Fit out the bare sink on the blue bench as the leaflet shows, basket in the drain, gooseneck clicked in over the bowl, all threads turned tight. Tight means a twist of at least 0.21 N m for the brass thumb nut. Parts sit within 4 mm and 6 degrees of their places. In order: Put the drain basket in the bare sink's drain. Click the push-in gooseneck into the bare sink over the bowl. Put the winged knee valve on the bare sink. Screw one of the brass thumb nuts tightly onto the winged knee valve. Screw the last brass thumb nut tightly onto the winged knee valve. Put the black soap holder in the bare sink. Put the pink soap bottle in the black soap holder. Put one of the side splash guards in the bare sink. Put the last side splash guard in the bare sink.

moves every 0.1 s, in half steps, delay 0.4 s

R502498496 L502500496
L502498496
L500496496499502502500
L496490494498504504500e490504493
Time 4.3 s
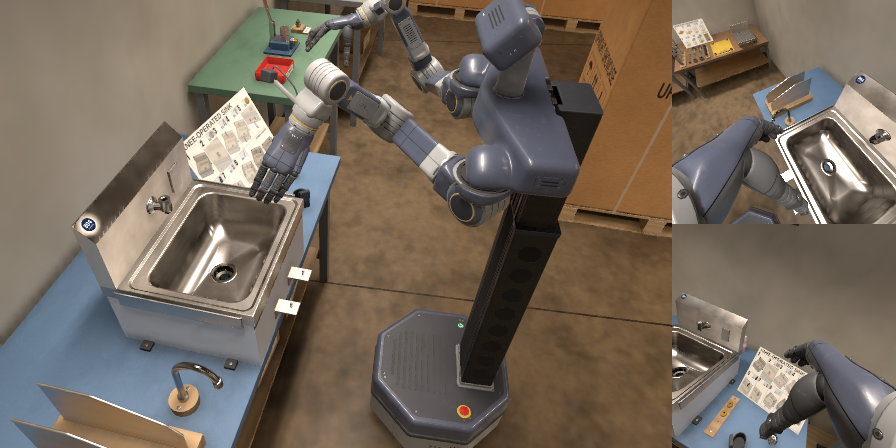C544 R497663597465588468406469516096t515488623i521606624m504606625r487607622l472604602e579692626 L467665461466587536535476590096t515512623i521394624m504394625r487393622l472396602e536663512

R504498497 L492484489497506507500e486508491
L487478485496510509500e480508486
L484472483494512513500e476508481
L482468482491514514500e473510478
L481462480488518516500e470514474
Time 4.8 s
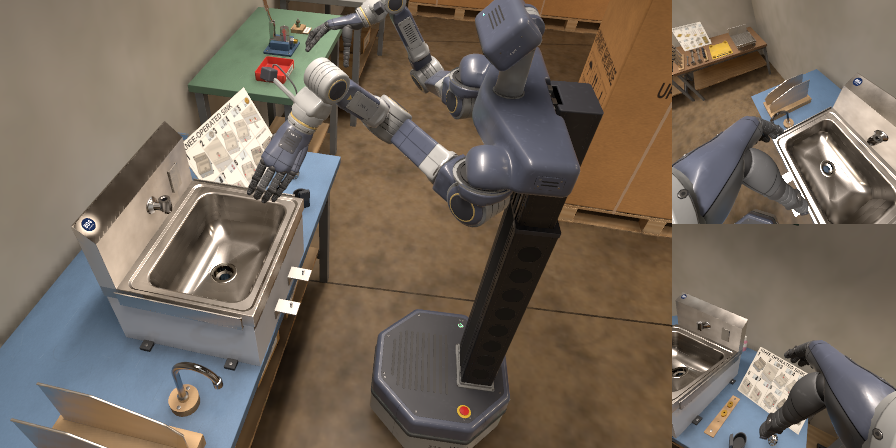C544 R497663597465588468406469516096t515488623i521606624m504606625r487607622l472604602e578692626 L466664461465586536538478590096t515512623i521394624m504394625r487393622l472396602e535663511

L477456478484520519500e465516467
L478452476480522519500e463512462
L479450474475524519500e461516457
L479446474471526519500e458518449
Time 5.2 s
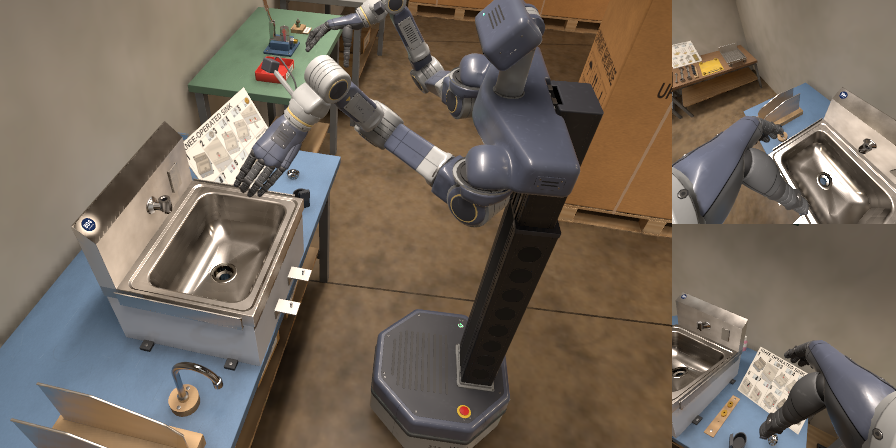C544 R497663597465588468406469516096t515488623i521606624m504606625r487607622l472604602e579692626 L461657457460585534548488587096t515512623i521394624m504394625r487393622l472396602e530665507

L478446476466530519500e457520441
L481448480462532519500e461518439
L483450481456532517500e462522432
L484456483451532514500e462520426
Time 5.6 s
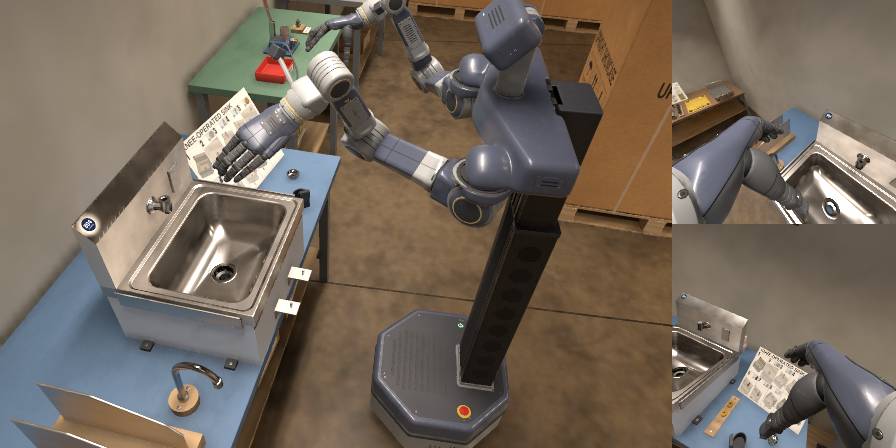C544 R497663597465588468406469516096t515488623i521606624m504606625r487607622l472604602e579692626 L456646452454584527564510577096t515512623i521394624m504394625r487393622l472396602e521668499

L486464484447534512500e470524421
L484476488445536509500e472526411
L483484489440536504500e478524412
L483498489440538500500e486524411
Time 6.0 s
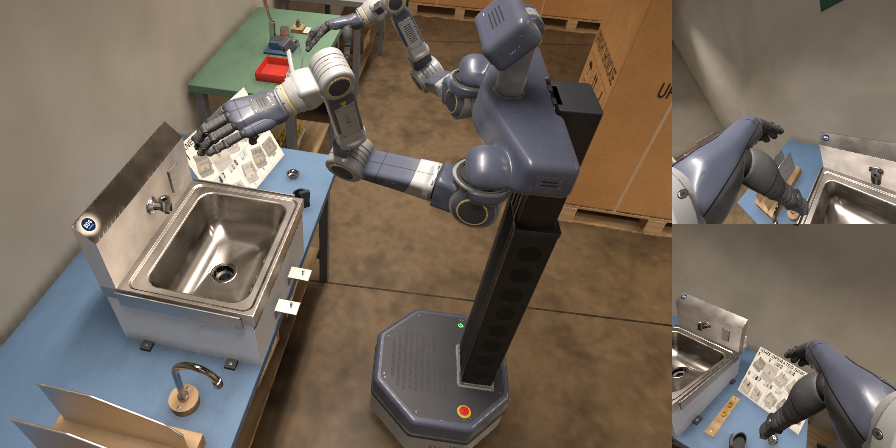C544 R497663597465588468406469516096t515488623i521606624m504606625r487607622l472604602e579692626 L450635448448585511576540550096t515512623i521394624m504394625r487393622l472396602e512671485

L486510489439538497500e492526403
L486524487439540493500e499524402
L487540485441542489500e506524405
L489550481444542486500e514522402
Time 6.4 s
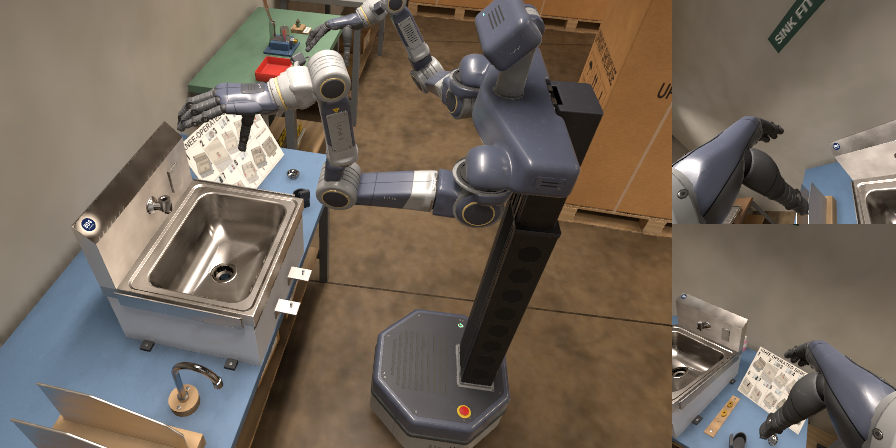C544 R497664597465588468406469516096t515488623i521606624m504606625r487607622l472604602e579692626 L446630445444582488582557505096t515512623i521394624m504394625r487393622l472396602e506676466

L493562479448542484500e521520401
L497572474452544479500e528518405
L503580470458544477500e534518412
L509584467464544478500e539520419
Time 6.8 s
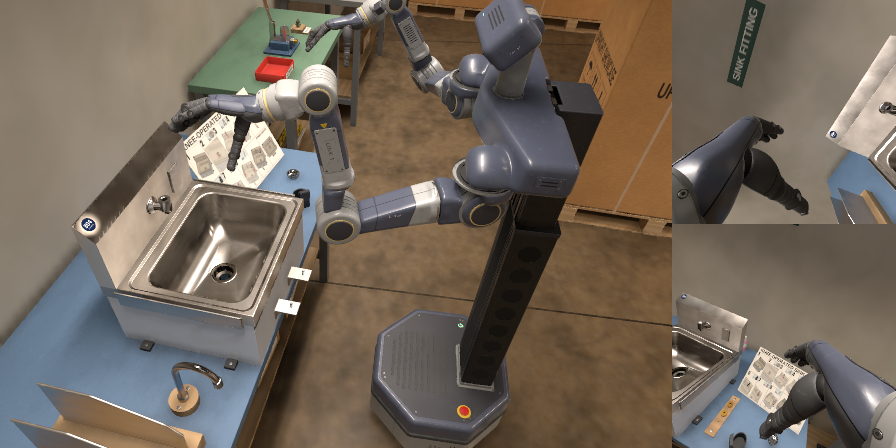C544 R497663597465588468406469516096t515488623i521606624m504606625r487607622l472604602e579692626 L442637442443575468579541455096t515512623i521394624m504394625r487393622l472396602e505681444

L517588466471544477500e545520422
L524586465477544478500e549518426
L531584464484544479500e550514433
L534580466490542480500e554514439
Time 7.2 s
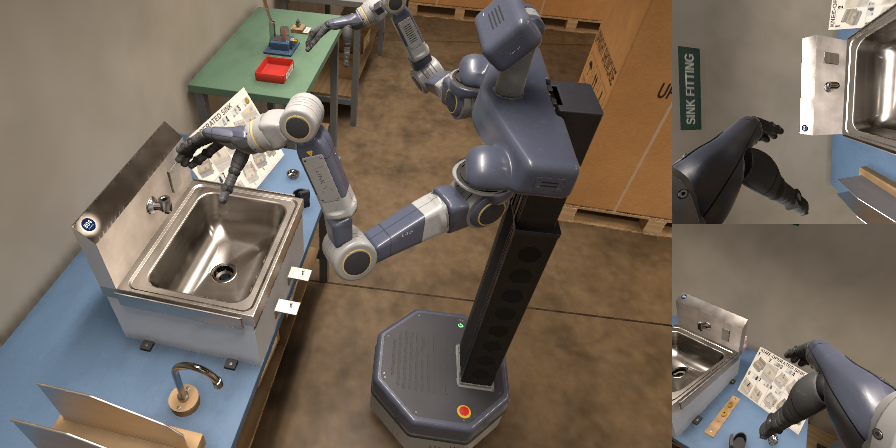C544 R497663597465588468406469516096t515488623i521606624m504606625r487607622l472604602e579692626 L442654436442571460562507422096t515512623i521394624m504394625r487393622l472396602e511686423

L538576467496538480500e552512448
L543570472502536483500e551512454
L544562474504534487500e551510458
L543554476508530488500e548510465
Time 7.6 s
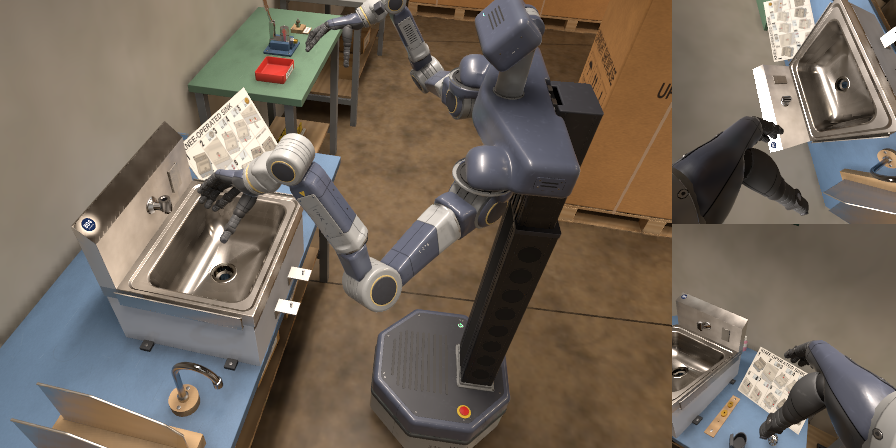C544 R497663597465588468406469516096t515488623i521606624m504606625r487607622l472604602e579692626 L447673428441574467532484407096t515512623i521394624m504394625r487393622l472396602e522690406

L543548481512526490500e545510471
L542540483512522493500e544508474
L538532485511518496500e539506479
L533526487512516497500e535506484
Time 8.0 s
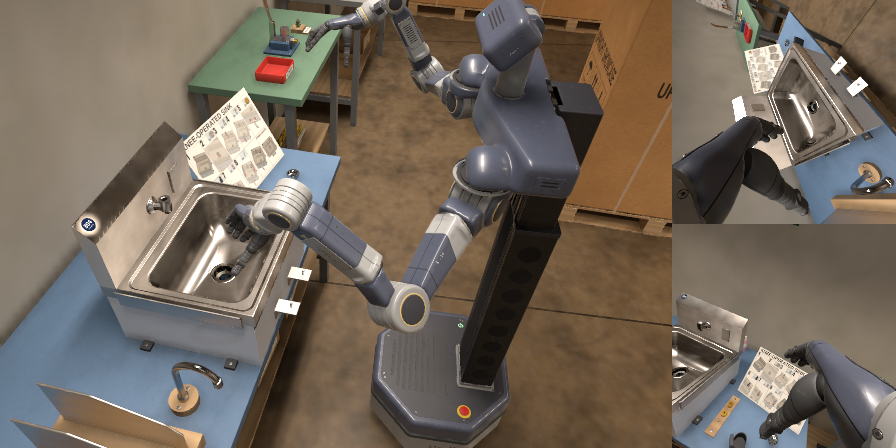C544 R497663597465588468406469516096t515488623i521606624m504606625r487607622l472604602e579692626 L456689423443581484503482402096t515512623i521394624m504394625r487393622l472396602e534693395

L529520490512514497500e528504487
L524516492510510498500e523502489
L521512494507508499500e520502492
L515506496506506501500e513502495
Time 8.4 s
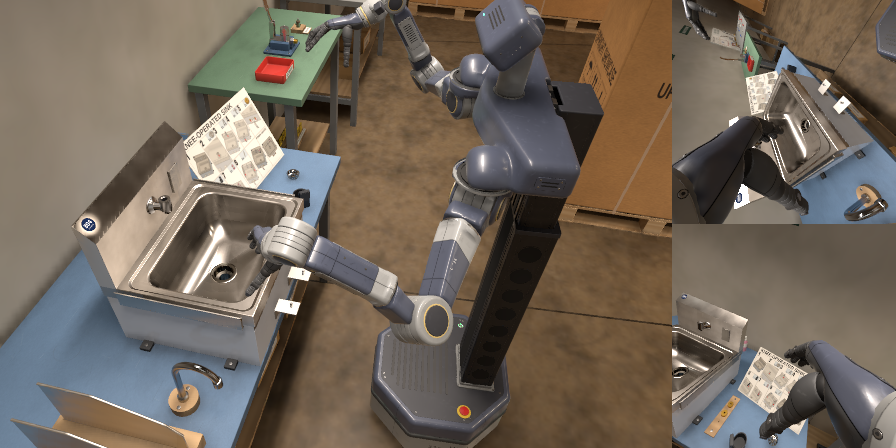C544 R497663597465588468406469516096t515488623i521606624m504606625r487607622l472604602e579692626 L464698420446584500487491401096t515512623i521394624m504394625r487393622l472396602e544695389

L510504498504504500500e508502497
hold
hold
hold
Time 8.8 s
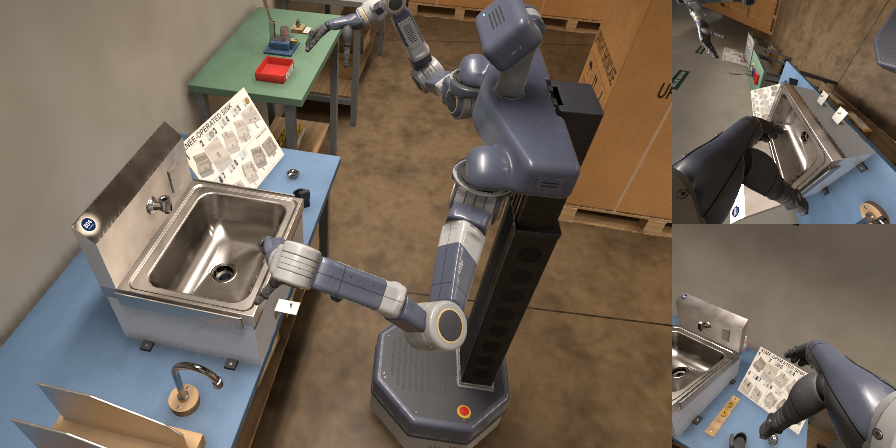C544 R497663597465588468406469516096t515488623i521606624m504606625r487607622l472604602e579692626 L469701418447584510479499402096t515512623i521394624m504394625r487393622l472396602e550696386

hold
hold
L504498500
L504496500
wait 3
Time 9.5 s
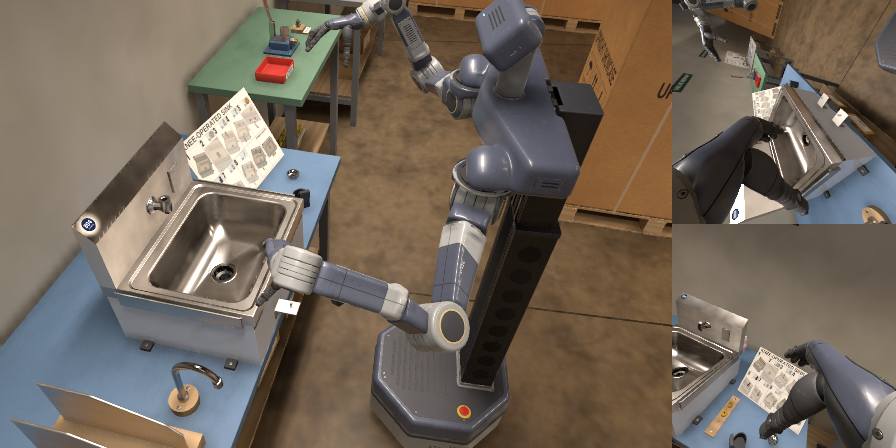C544 R497663597465588468406469516096t515488623i521606624m504606625r487607622l472604602e578692626 L470702418447584512478500402096t515512623i521394624m504394625r487393622l472396602e552696386

Rm500498500
Ri498500500m500481499r500489501l500498501
Ri496500500m500456485r500458494l502476507
Ri495500500m502444462r502436467l506446496
Ri496500500m502457456r503447447l507438468
Rm502480467r502475452l504460454
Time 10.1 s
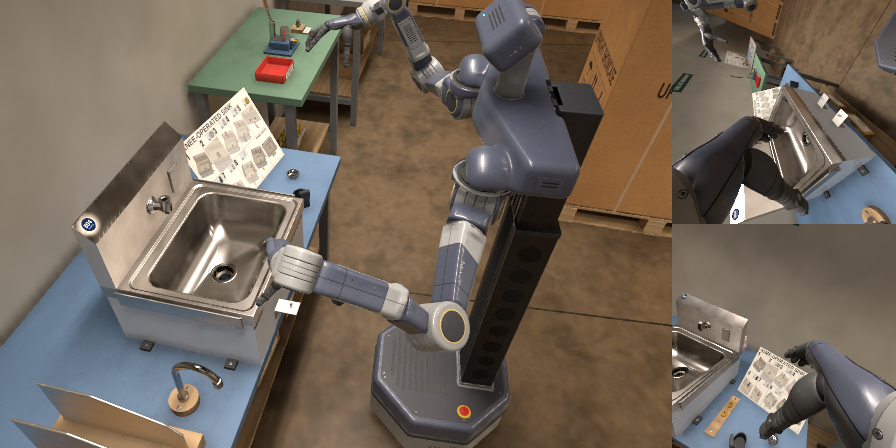C544 R497663597465588468406469516096t515488623i521606624m504606625r487607622l472604602e578692626 L470701418447584512478500402096t515512623i521394624m504394625r487393622l472396602e552696386

Rm501495486
Rm500499493l501500485
Rm500500495r500500498l501500497
R502494501l501500498 L504494502
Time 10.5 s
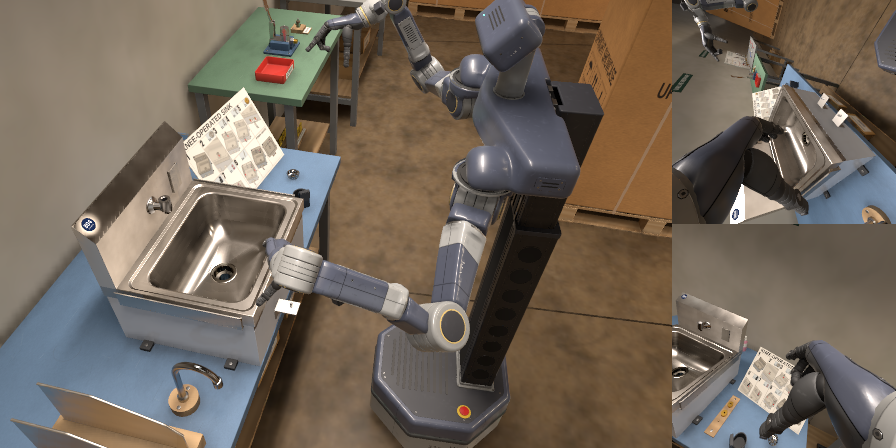C544 R497663597465588468406469516074t515488623i516605624m505548592r489544593l477552599e578692626 L470701418447584512478500402096t515512623i521394624m504394625r487393622l472396602e552696386

R502484501e498486499 L504484502e500486500
R503478499l500500498e501478498 L503476499e500476500
R504482500l500500498e501482498 L503482499e499480502
hold
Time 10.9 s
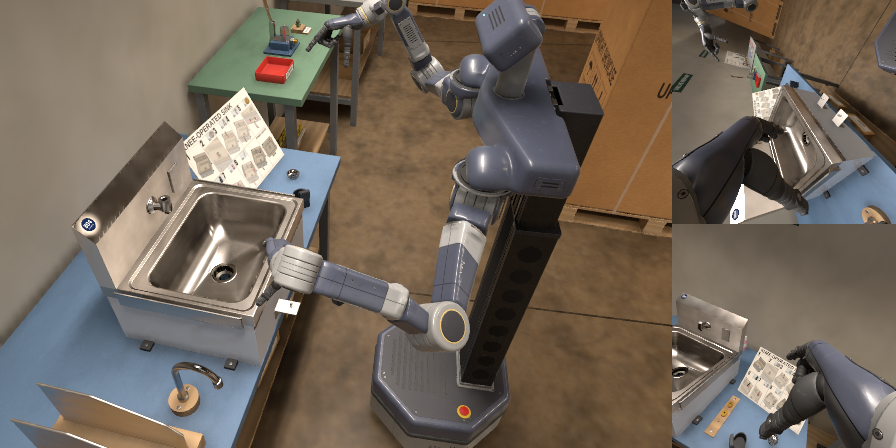C544 R497663597465588468406469516071t515488623i515605624m506543576r490540567l479539563e578692626 L470701418447584512478500402096t515512623i521394624m504394625r487393622l472396602e552696386

hold
hold
hold
R503498499
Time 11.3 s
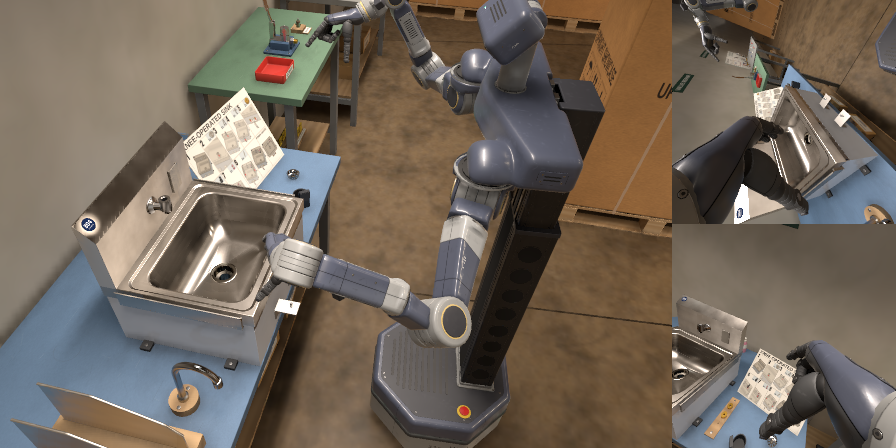C544 R497660597465588468406469516071t515488623i515605624m506543574r490540567l478539561e579689626 L470697418447584512478500402096t515512623i521394624m504394625r487393622l472396602e552692386

B502501499
B510507497
B521516493
B532525488
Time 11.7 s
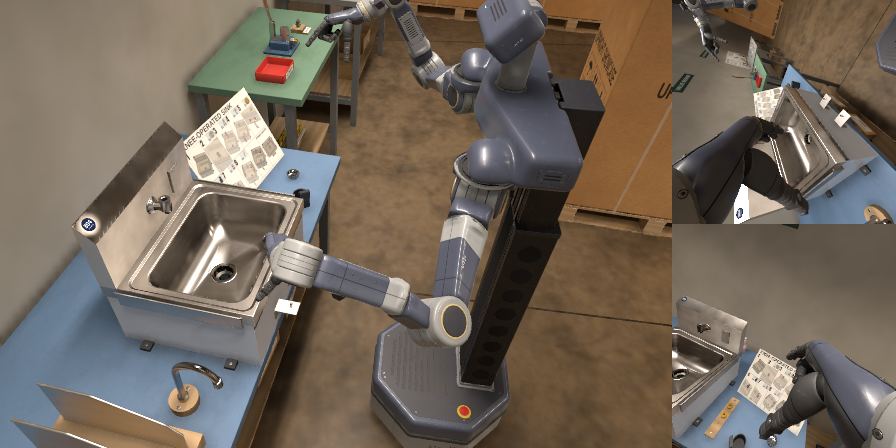C544 R497660597465588468406469516071t515488623i515605624m506543574r490540567l478539560e579689626 L470698418447584512478500402096t515512623i521394624m504394625r487393622l472396602e552692386

B541530485
B545532485
B543532485
B537528486
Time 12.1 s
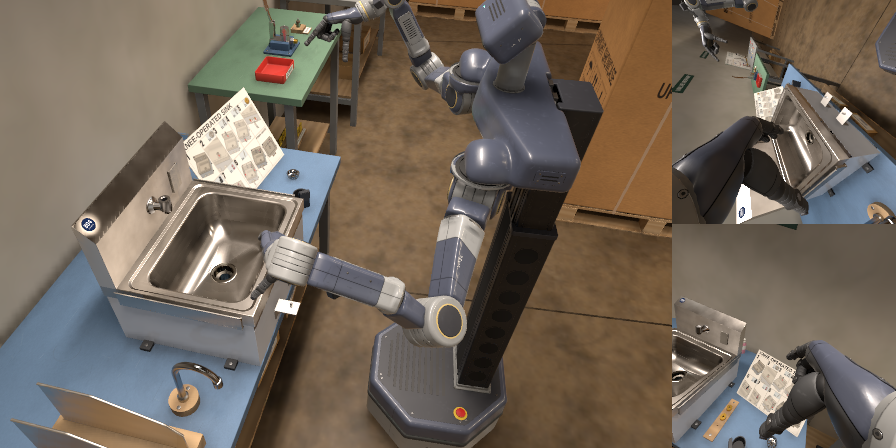C544 R495659596464588468407468517071t515488623i515605624m506543574r490540567l478539560e575688624 L466696418447584512477499403096t515512623i521394624m504394625r487393622l472396602e545692384

B529521489
B518513494
L511492505
hold
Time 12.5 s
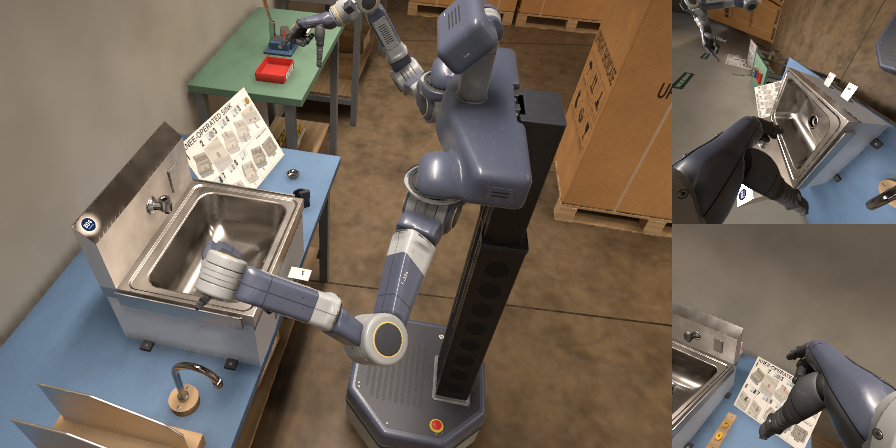C544 R475660589464588470407469521071t515488623i515605624m506543574r490540567l478539560e560688614 L438698412448584515472500404096t515512623i521394624m504394625r487393622l472396602e519692376

hold
hold
hold
hold
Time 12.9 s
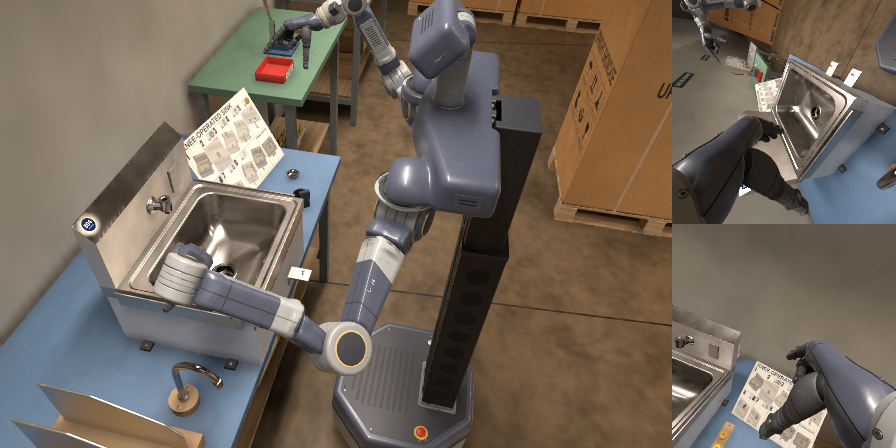C544 R468660587463588471408469523071t515488623i515605624m506543574r490540567l478539560e553689610 L427698411449584516470500405096t515512623i521394624m504394625r487393622l472396602e507692372

hold
hold
hold
hold
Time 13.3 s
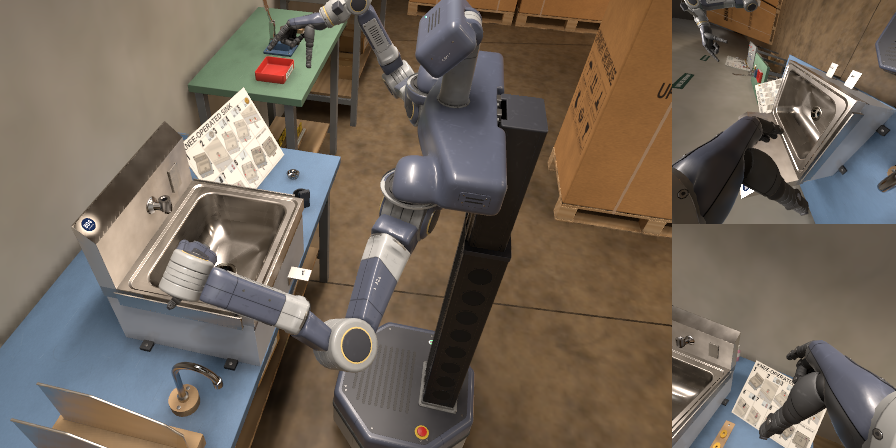C544 R470659588463588471408469523071t515488623i515605624m506543574r490540567l478539560e553688610 L429697412448584516470500405096t515512623i521394624m504394625r487393622l472396602e507692373

R500520504504496500500t500505501i500489501
R498544513509492500500t500512501i500483501
R498564519512490499500i500484501
R499580524515488501500t500513500i500487500
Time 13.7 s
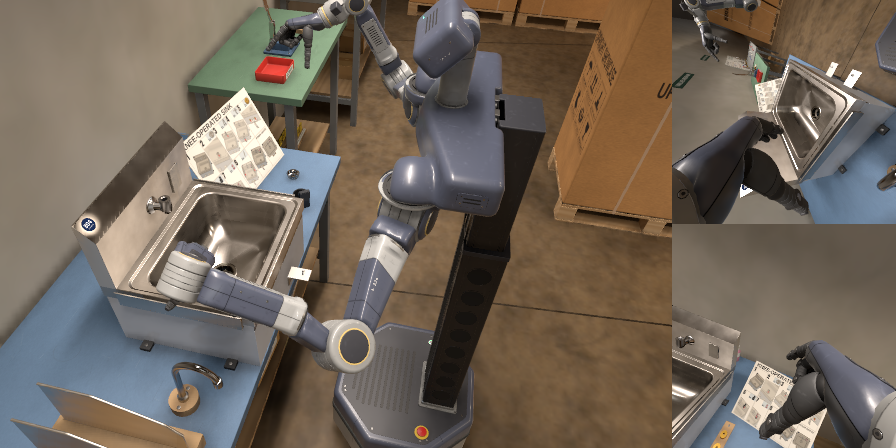C544 R469659587463588471408469523071t515488623i515605624m506543574r490540567l478539560e553688610 L428697411448584516470500405096t515512623i521394624m504394625r487393622l472396602e507692373

R500592527518484500500t500513500i500486500e526562475
R500596527519482498500t500514500i500487500e527558473
R498598528519484498500t500513500i500488500e523554471
R498598528521484499500t500511500i500496500e519552469
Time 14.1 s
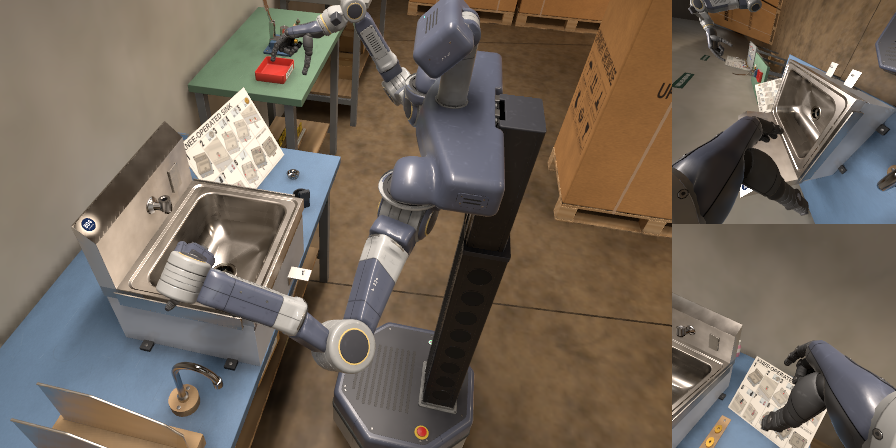C544 R469668590465590474407468516054t515498624i515590625m506543574r490540567l478539560e555695608 L428697411448584516470500405096t515512623i521394624m504394625r487393622l472396602e507692373

R498598528519482498500t500510500i500496500e517546470
R498598528519482498500t500501500i500496500r500500499l501500499e514538471
R498598528520482496500t501512497i502482496m500500498r500500498l501500498e513534473
R499598529520482496500t500503500i499499500m500500501r500501500l501500500e510528476
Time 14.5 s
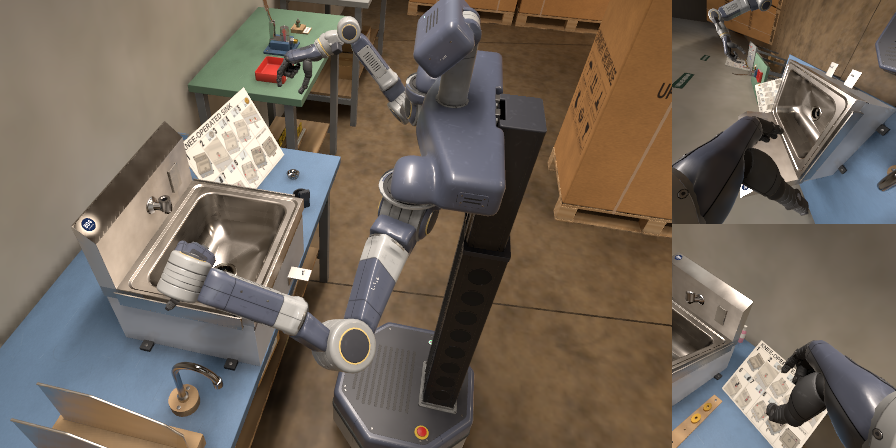C544 R468690596468593483405468500031t515513624i515575625m506543574r490540567l478539560e560709602 L428697411448584516470500405096t515512623i521394624m504394625r487393622l472396602e507692373

R498598528518482495500t501513498i501491498m500500499r500501499l500500499e506524478
R498598528518482495500t499497501i498509502m500500501r500500501l500500501e502520481
R498598528518482495500e501516485
R498598528518482495500m500500501e497512488
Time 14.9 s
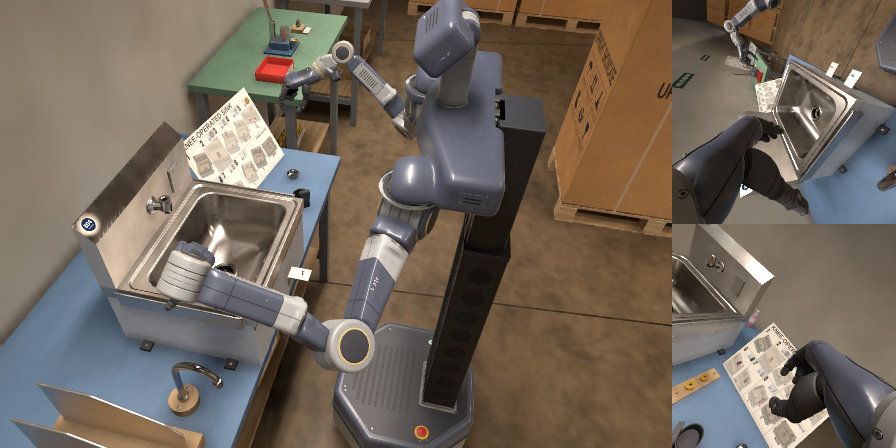C544 R467712603472596492406471482019t515521624i516567625m506543573r490540566l479539559e564718596 L428697411448584516470500405096t515512623i521394624m504394625r487393622l472396602e507692373

R498598528519482494500e493508492
R498598528519482494500e489506495
R498598528517482493500e484502497
R499598526517482493500e480500499
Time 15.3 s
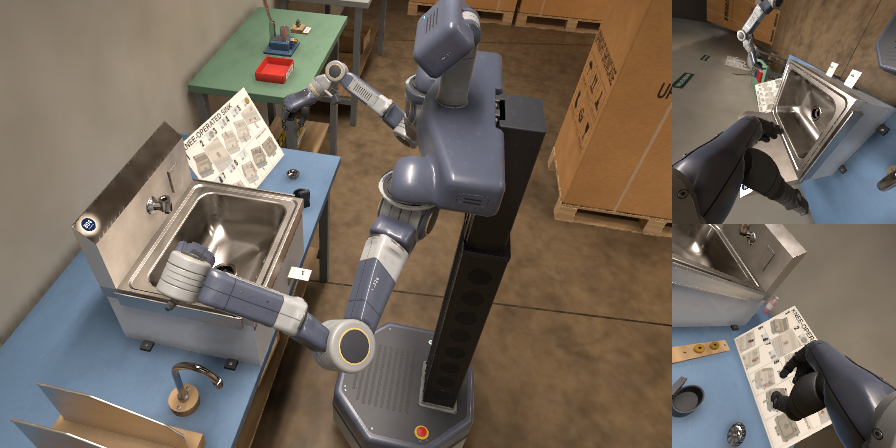C544 R467735610476597502409478466014t515526624i515568625m506543574r490540566l479539560e565723591 L428697411448584516470500405096t515512623i521394624m504394625r487393622l472396602e507692373

R499588524517484493500
R498576521514486494500
R498558517511490496500
R501540512506494496500
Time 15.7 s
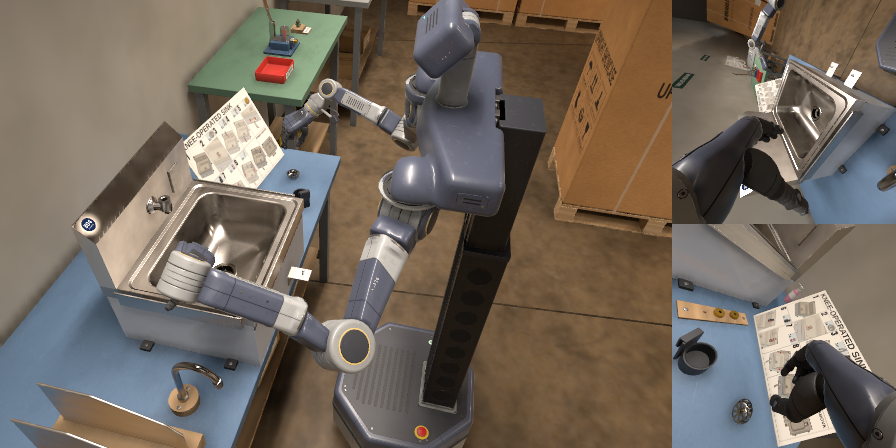C544 R466758616481597511414489451019t515523624i515570625m506543574r490540566l479539560e562724590 L428697411448584516470500405096t515512623i521394624m504394625r487393622l472396602e507692373

R502518505504496497500
hold
hold
hold
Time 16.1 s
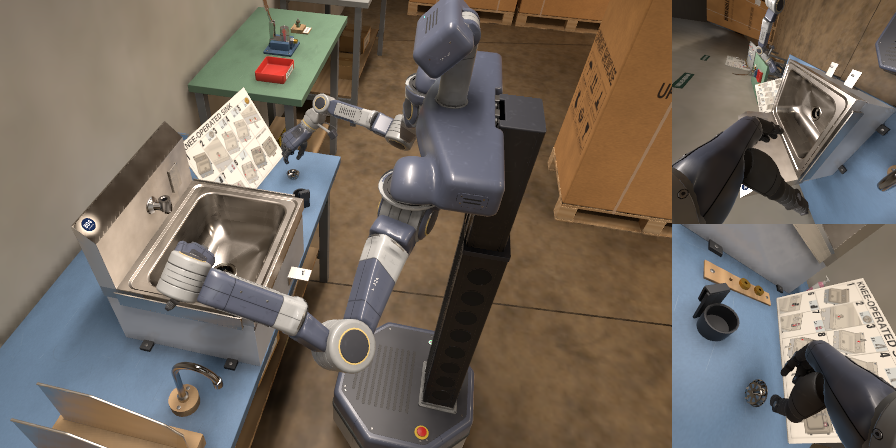C544 R465775622484597519419498441019t515523624i515570625m506543574r490540566l479539560e558724590 L428697411448584516470500405096t515512623i521394624m504394625r487393622l472396602e507692373

hold
hold
hold
hold
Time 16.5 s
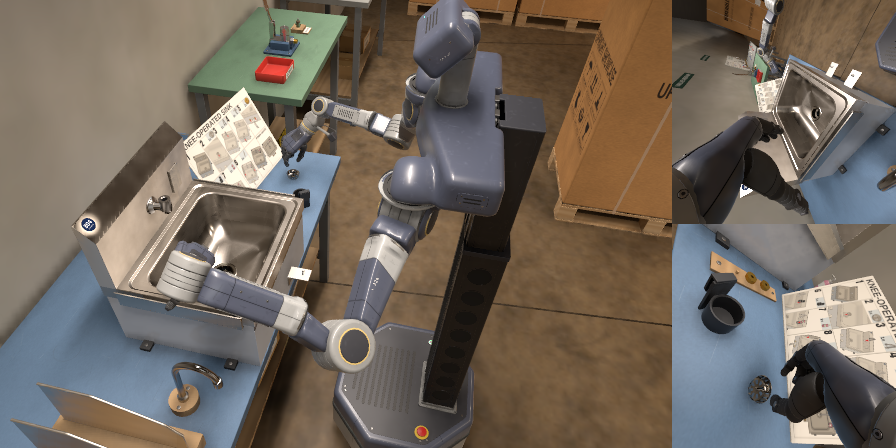C544 R465778622485597521420500439019t515523624i515570625m506543574r490540566l479539560e556723590 L428697411448584516470500405096t515512623i521394624m504394625r487393622l472396602e507692373

R500514500
R499528502
R498532504
R500530504
R499526502
R502522501
R502512501
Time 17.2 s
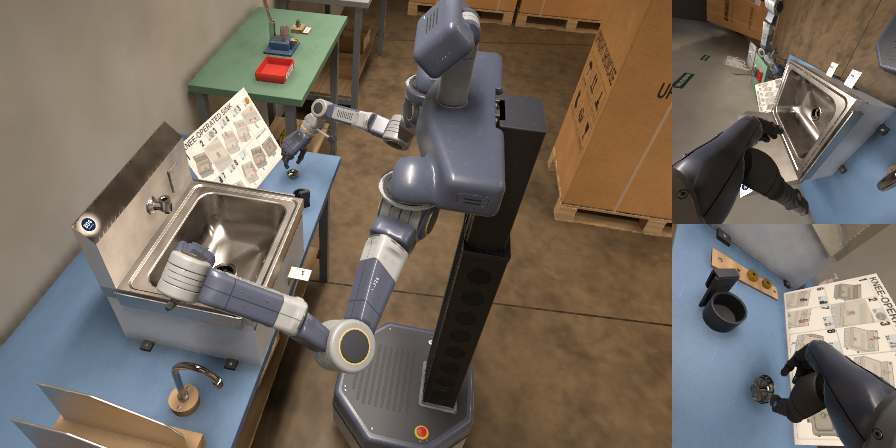C544 R465781622485597520420500439019t515523624i515570625m506543574r490540566l479539560e555724590 L428697411448584516470500405096t515512623i521394624m504394625r487393622l472396602e507692373

hold
hold
Rt500503500i500496500
Rt500504500i500495500
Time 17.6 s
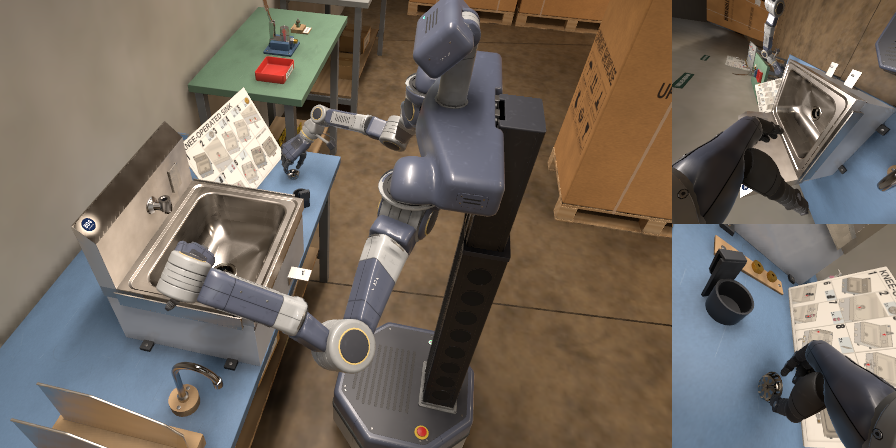C544 R464787623485597520420500439019t515523624i515570625m506543574r490540566l479539560e553724589 L428697411448584516470500405096t515512623i521394624m504394625r487393622l472396602e507692373

Ri500495500
Rt500503501i500494500
Rt500503501i500494500
Rt500504500i500494500
Rt500506500i501494500
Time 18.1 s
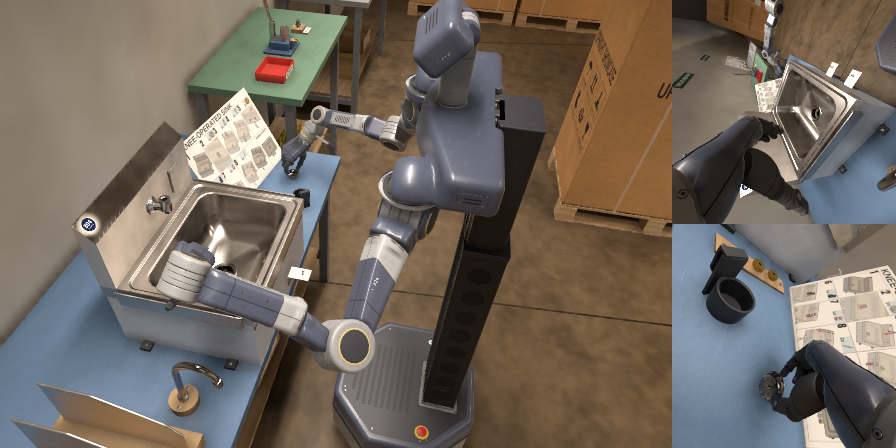C544 R464788623485597521420500439015t515525624i515568626m506543574r490540566l479539560e553724589 L428697411448584516470500405096t515512623i521394624m504394625r487393622l472396602e507692373

Rt500506500i501494500
Rt500505500i501494500
Rt500501500i500496500
Rt500507497i501492497m500500499r500500499l500500499
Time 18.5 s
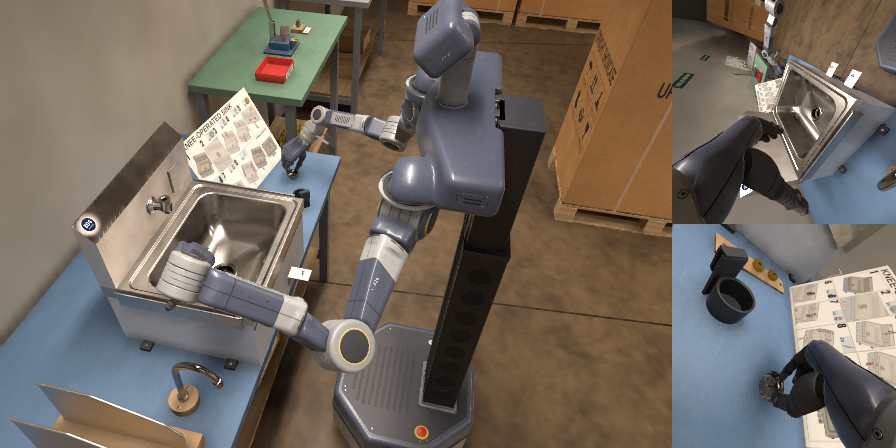C544 R464788623485597521420500439008t515529625i515561626m506543574r490540566l479539560e553724589 L428697411448584516470500405096t515512623i521394624m504394625r487393622l472396602e507692373

Rt501514495i502487494m500500497r500500497l501500497
Rt502519493i503483492
Ri503484493m500500497r500500497
Rm500500497r500500497l501500497
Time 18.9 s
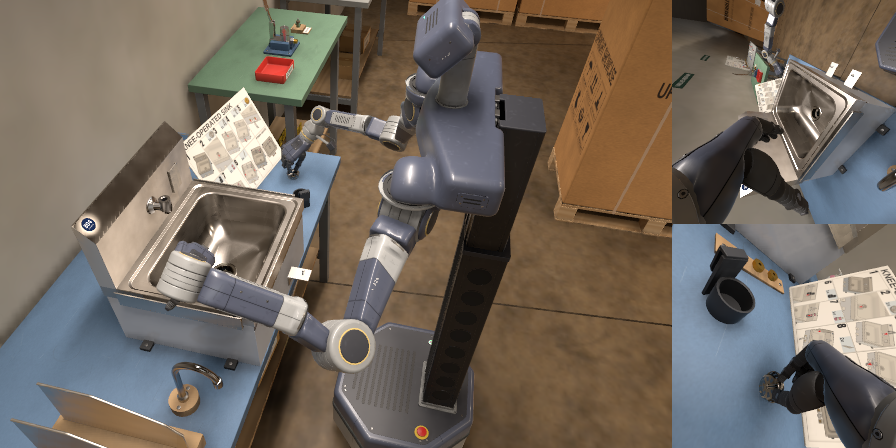C544 R464787623485597521420500439003t515532625i516557627m506543574r490540566l479539560e553724589 L428697411448584516470500405096t515512623i521394624m504394625r487393622l472396602e507692373

Rm500500497
Rm500500497r500500497
R503496499m500500497r500500497l500500498
R501478498
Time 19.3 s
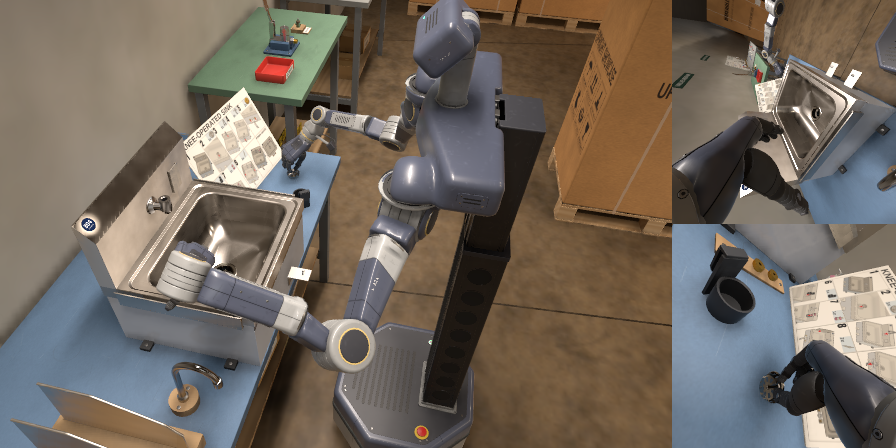C544 R464788623485597521420500439001t514534624i516555625m506543571r490540563l479539557e553724589 L428697411448584516470500405096t515512623i521394624m504394625r487393622l472396602e507692373

R501458498m500500497r500501497l500501498e511492510
R501446489500498500500e514490511
R498440477500496500500m500500497l500501499
R492436456500494500500
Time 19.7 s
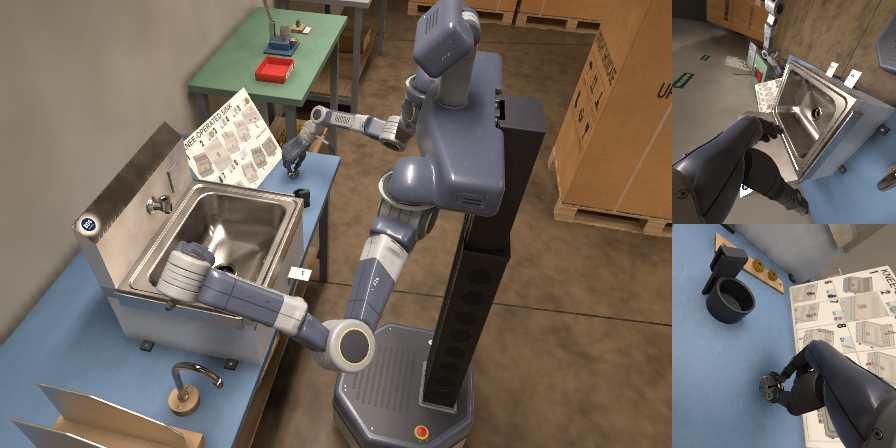C544 R464787623485597521420500439001t514534624i516556625m506544568r490540560l479539554e553724589 L428697411448584516470500405096t515512623i521394624m504394625r487393622l472396602e507692373

R490434437500492500500t503517495m500501498r500501499l500501499
R488432428500488500500
R488432425500488500500
R485434421497488501500t503517494r499502499l500501499e493492510
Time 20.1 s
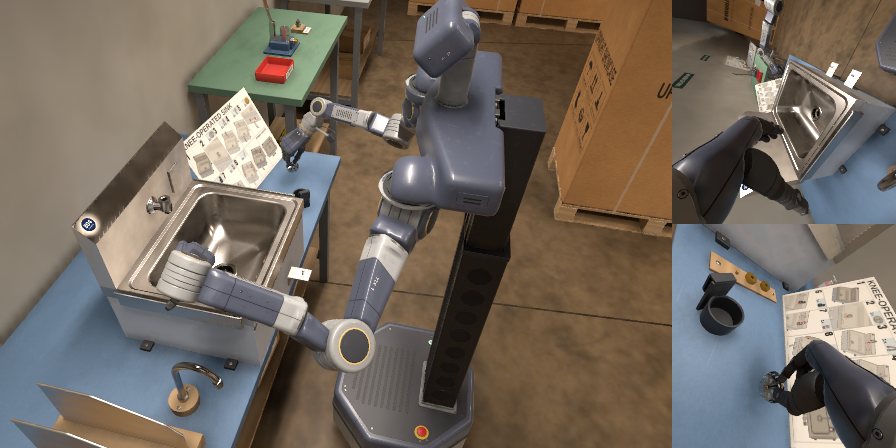C544 R464776621484597521421500438001t514534624i516556625m506544565r490540557l479540552e556723590 L428697411448584516470500405096t515512623i521394624m504394625r487393622l472396602e507692373

R485434421497488501500
R485434421500486500500
R484436419500486500500
R484438419498486499500
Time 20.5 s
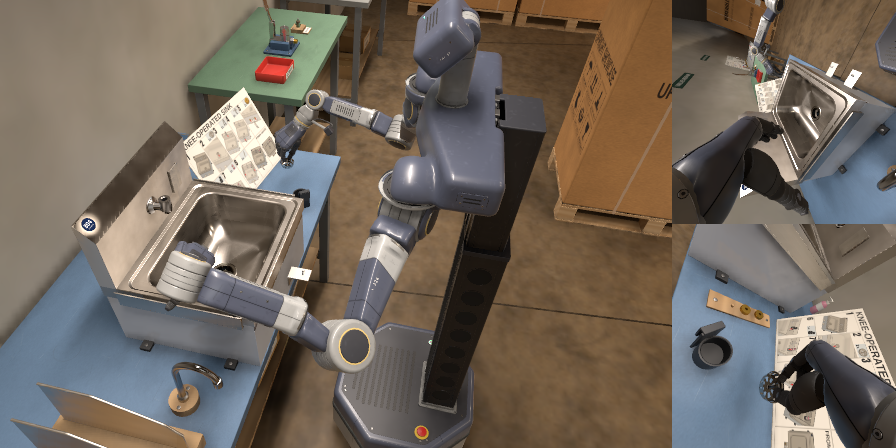C544 R461761605483596520426501432001t515534624i516555625m506545563r490541557l478541551e558724590 L428697411448584516470500405096t515512623i521394624m504394625r487393622l472396602e507692373

R484440419498486499500
R482442418500486500500e456472512
R480444417499484502500e451468509
R479448414499484502500e445470502
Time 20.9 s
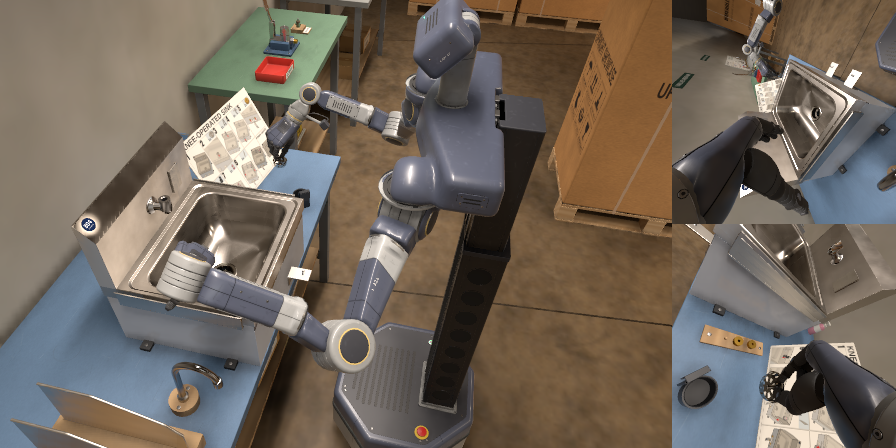C544 R457747587480596518434500425001t515534624i516556625m506545563r490543556l478542551e554721592 L428697411448584516470500405096t515512623i521394624m504394625r487393622l472396602e507692373

R478452412500484500500e439472497
R478456409500482500500e435470493
R476460408498480499500e434470486
R475468410497480501500e433470478
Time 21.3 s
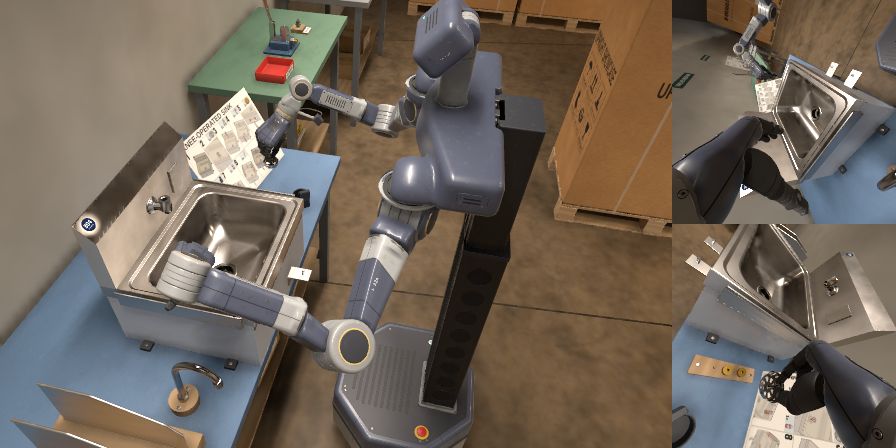C544 R452734569479597515443500418001t515534624i516556625m506545563r490543556l478542551e544715594 L428697411448584516470500405096t515512623i521394624m504394625r487393622l472396602e507692373

R474474407499480502500
R473484405499478502500
R471492404499476502500
R473506405500476500500
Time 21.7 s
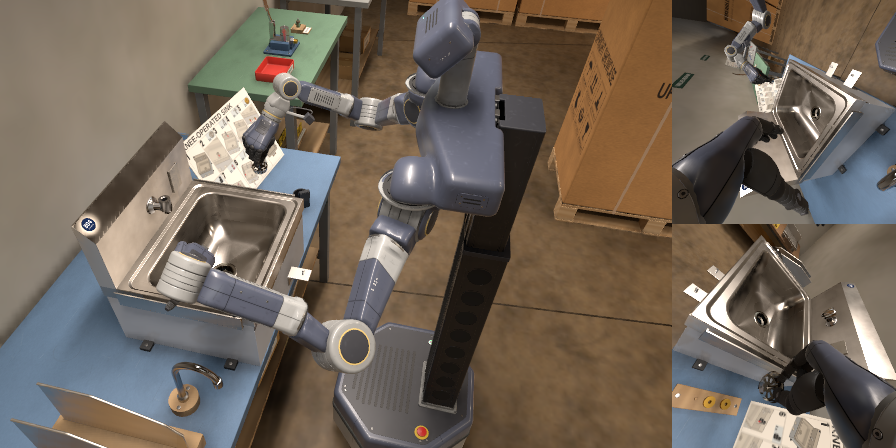C544 R446724548477597512455501411001t515534624i516556625m506545563r490543556l478542551e530709593 L428697411448584516470500405096t515512623i521394624m504394625r487393622l472396602e507692373

R472518406500476500500e448484448
R472532411499476502500e455490447
R474544416499476502500e462498441
R478554422499476502500e468504438
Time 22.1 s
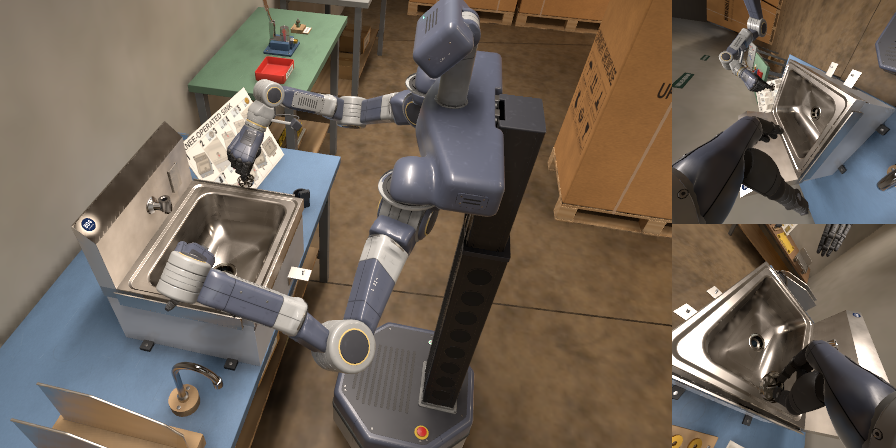C544 R439721526475597508471500404001t515534624i516556625m506545563r490543556l478542551e515703585 L428697411448584516470500405096t515512623i521394624m504394625r487393622l472396602e507692373

R480562426499476502500t504517494e473506436
R483570434499478502500e478508436
R487574440499482502500
R490570453499486502500
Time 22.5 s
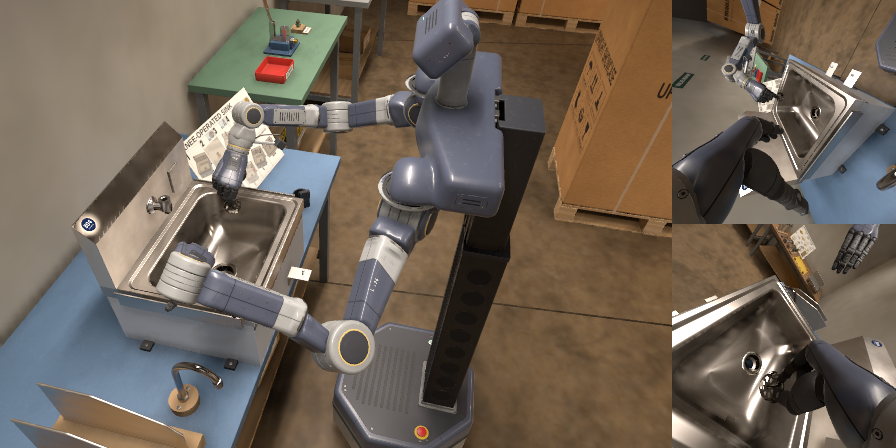C544 R432728506475597503489501401001t515534624i516556625m506545563r490543556l478542551e504701572 L428698411448584516470500405096t515512623i521394624m504394625r487393622l472396602e507692373

R492562465499488502500
R496556480499492502500
R500552491500496500500
R502544496
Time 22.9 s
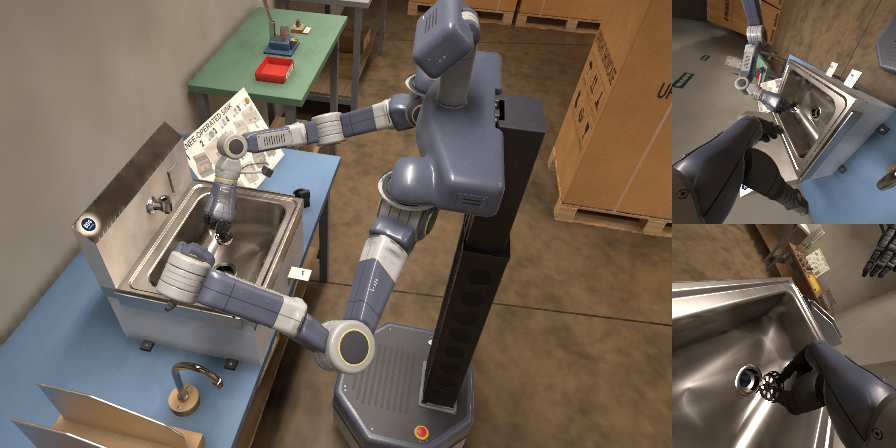C544 R427743490474597499506500400001t516534624i516556625m506545563r490543556l478542551e499702558 L428697411448584516470500405096t515512623i521394624m504394625r487393622l472396602e508692373

R503534499
R504518502
R504504502499500502500
hold
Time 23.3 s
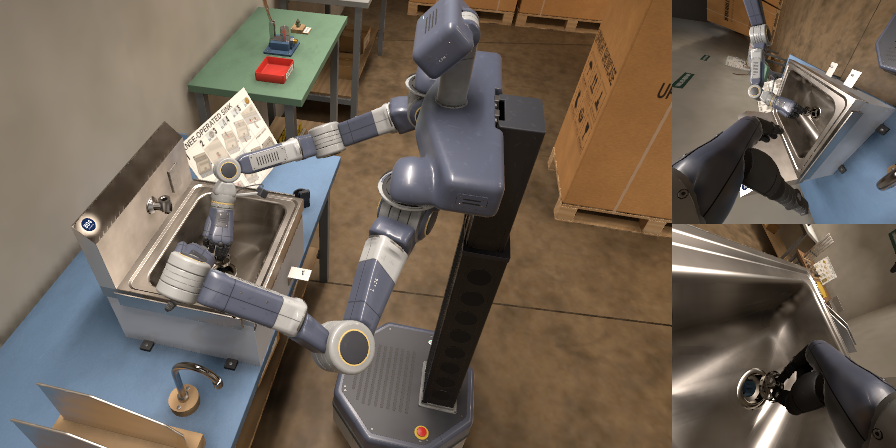C544 R426757484475597497512500401001t516534624i516556625m506545563r490543556l478542551e498705550 L428697411448584516470500405096t515512623i521394624m504394625r487393622l472396602e508692373

hold
R501496503
hold
R502500501
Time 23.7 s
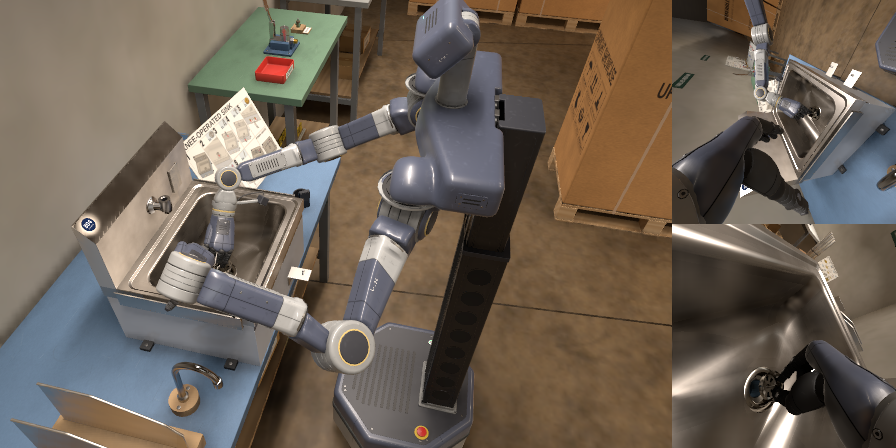C544 R426762484474597497513500401001t516534624i516556625m506545563r490543556l478542551e499706548 L428697411448584516470500405096t515512623i521394624m504394625r487393622l472396602e508692373

R501506503
R501510503
R502512501
R502512501
